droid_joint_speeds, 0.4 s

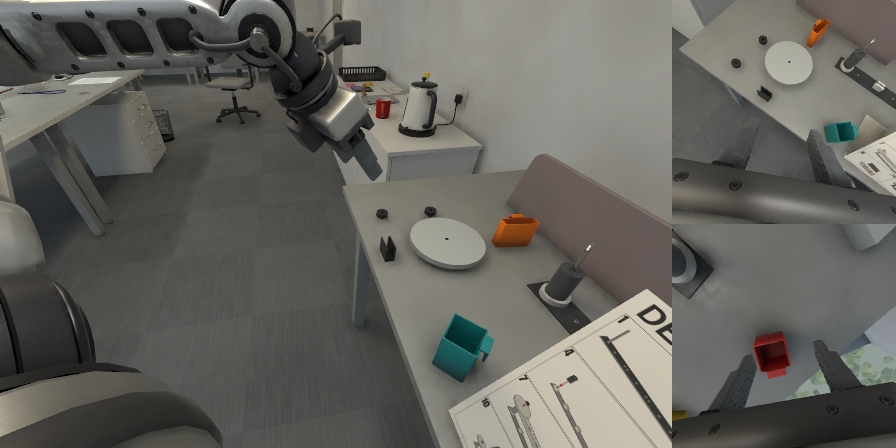R joints 82 119 -98 87 -90 70 -46, 156 -682 853, 3 -12 -99, 26 -96 12, 68. L joints 151 68 -133 125 -84 61 33, 439 249 1066, 54 -20 -82, -34 -94 0, 55. Torso joints 365. Base. Head 36 38. Camera 110 51 1251, 64 46 -62, 59 -81 0

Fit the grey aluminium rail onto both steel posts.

[0.00, 0.00, 0.00, 0.00, 0.00, 0.00, 0.00, 0.38, 0.00, 0.00, 0.00, 0.00, 0.00, 0.00, 0.00, 0.50, 0.000, 0.000, 0.000, 0.589, 0.00, 0.00]
